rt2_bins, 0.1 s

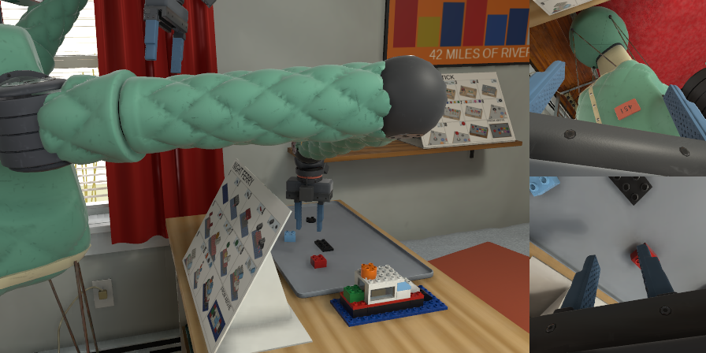R 703 -150 891, 0 -1 -100, 61 -79 0, 42. L 364 -90 1309, -21 -15 -97, -72 -65 26, 110. Base. Camera -42 -1020 1336, 55 79 -27, 82 -58 -2

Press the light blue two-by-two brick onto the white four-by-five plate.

0 132 147 123 128 127 137 157 128 128 128 128 128 128 0 128 128 128
